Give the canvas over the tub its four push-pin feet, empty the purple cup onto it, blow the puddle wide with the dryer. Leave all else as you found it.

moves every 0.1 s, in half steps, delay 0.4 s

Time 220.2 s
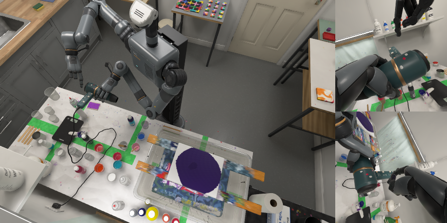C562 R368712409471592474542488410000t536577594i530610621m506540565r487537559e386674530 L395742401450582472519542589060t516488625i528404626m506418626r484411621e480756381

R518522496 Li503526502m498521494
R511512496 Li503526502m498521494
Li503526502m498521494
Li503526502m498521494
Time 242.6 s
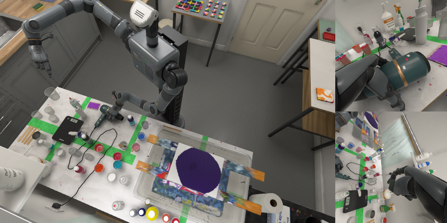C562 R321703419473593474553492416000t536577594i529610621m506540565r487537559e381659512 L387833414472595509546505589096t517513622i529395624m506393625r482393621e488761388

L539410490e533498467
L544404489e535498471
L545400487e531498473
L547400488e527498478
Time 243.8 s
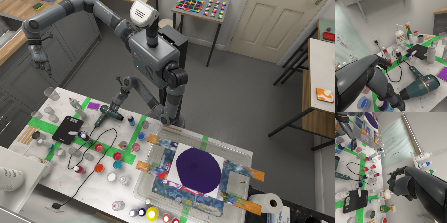C562 R321703419473593474553492416000t536577594i529610621m506540565r487537559e381659512 L411778407472595509546506589096t517513622i529394623m506393625r482393621e504760372

hold
hold
hold
hold
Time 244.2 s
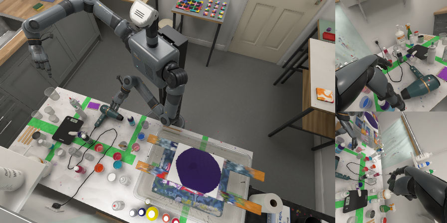C562 R321703419473593474553492416000t536577594i529610621m506540565r487537559e381659512 L411777407472596508545506589096t517513622i529394623m506393625r482393621e504760372

hold
hold
hold
hold
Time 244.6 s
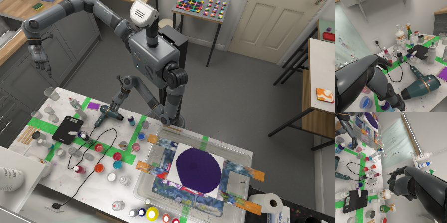C562 R321703419473593474553492416000t536577594i529610621m506540565r487537559e381659512 L411777407472596508545506589096t517513622i529394623m506393625r482393621e504760372

hold
hold
hold
hold
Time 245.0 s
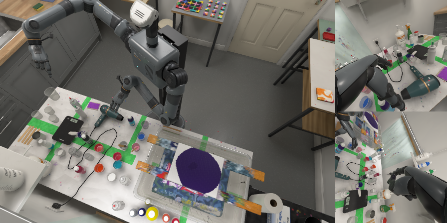C562 R321703419473593474553492416000t536577594i529610621m506540565r487537559e381659512 L411777407472596508545506589096t517513622i529394623m506393625r482393621e504760372

hold
hold
hold
hold
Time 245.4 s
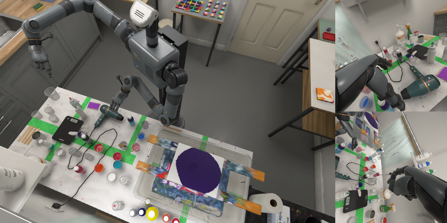C562 R321703419473593474553492416000t536577594i529610621m506540565r487537559e381659512 L411777407472596508545506589096t517513622i529394623m506393625r482393621e504760372

hold
hold
hold
hold
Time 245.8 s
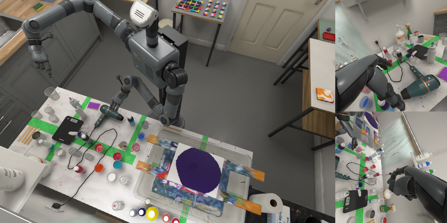C562 R321703419473593474553492416000t536577594i529610621m506540565r487537559e381659512 L411777407472596508545506589096t517513622i529394623m506393625r482393621e504760372

hold
hold
hold
hold
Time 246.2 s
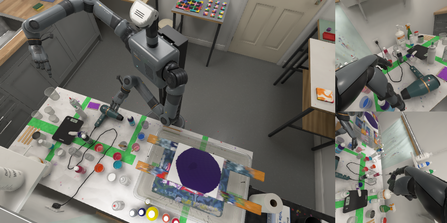C562 R321703419473593474553492416000t536577594i529610621m506540565r487537559e381659512 L411777407472596508545506589096t517513622i529394623m506393625r482393621e504760372

hold
hold
hold
hold
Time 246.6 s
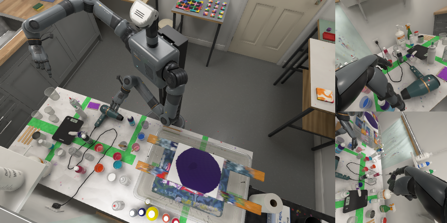C562 R321703419473593474553492416000t536577594i529610621m506540565r487537559e381659512 L411777407472596508545506589096t517513622i529394623m506393625r482393621e504760372

Rt500500501
Rt499492510m500499506r500500501
Rt496469526i500499502m500501525r501495514
Rt490438530i500497502m500530553r500513548
